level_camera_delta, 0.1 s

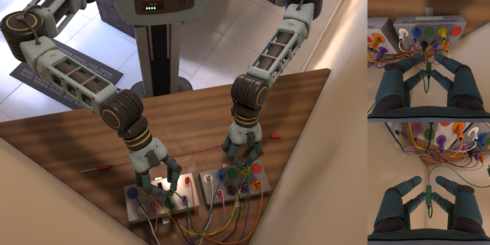R -11 655 131, 41 71 -56, 80 2 61, 25, tips 19 -21 131, 19 21 131, -19 11 129, -19 -11 129. L 201 726 224, 9 87 -48, 98 0 18, 21, tips 19 19 131, 19 -19 131, -19 -11 129, -19 11 129. Base. Camera 906, 5 91 42, 100 -5 0

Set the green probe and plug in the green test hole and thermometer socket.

R499545504501500500500t500500499i500500500m500480489r500520489 L496541515501497500500t500500500i500500500m500520489r500479490 B500500500
